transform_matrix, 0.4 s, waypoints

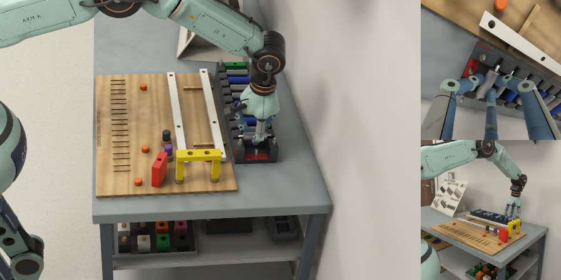R 657 -16 915, 0 15 -99, 1 99 15, 20, tips 0 -23 147, 13 8 145, -13 8 144. Base. Camera 340 -1303 1951, 13 77 -63, 99 -11 6
matrix: -1.000 0.012 0.000 0.657 0.012 0.989 0.146 -0.016 0.002 0.146 -0.989 0.915; gripper: 0.020; thumb: 0.000 -0.023 0.147; index: 0.013 0.008 0.145; middle: -0.013 0.008 0.144
base: 0.000 0.000 0.000

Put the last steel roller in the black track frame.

matrix: -1.000 0.018 0.002 0.657 0.018 0.989 0.146 -0.016 0.000 0.146 -0.989 0.904; gripper: 0.005; thumb: 0.000 -0.011 0.142; index: 0.014 0.002 0.144; middle: -0.013 0.002 0.142
